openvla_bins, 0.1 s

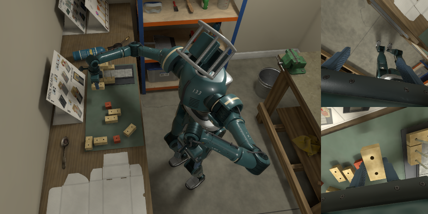R -408 -143 1745, -3 60 80, -8 -80 60, 38. L 123 220 1209, -2 59 81, -56 -67 48, 110. Base. Camera 1478, 2 -59 -80

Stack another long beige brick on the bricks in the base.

128 111 140 129 127 125 65 128 128 128 128 128 128 255 128 128 128
